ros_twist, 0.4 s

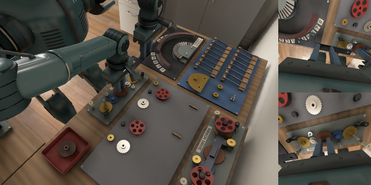R 333 0 34, 0 0 -100, 0 -100 0, 15. L 335 168 88, -1 0 -100, 0 -100 0, 31. Base. Camera 604 -290 550, -31 49 -81, 82 57 2

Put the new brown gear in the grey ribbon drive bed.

right_twist: {linear: {x: -0.001, y: 0.001, z: -0.026}, angular: {x: 0.00, y: 0.00, z: 0.00}}
right_gripper: {position: 0.000}
left_twist: {linear: {x: 0.000, y: 0.000, z: 0.000}, angular: {x: 0.00, y: 0.00, z: 0.00}}
left_gripper: {position: 0.001}
cmd_vel: {linear: {x: 0.000, y: 0.000}, angular: {z: 0.000}}
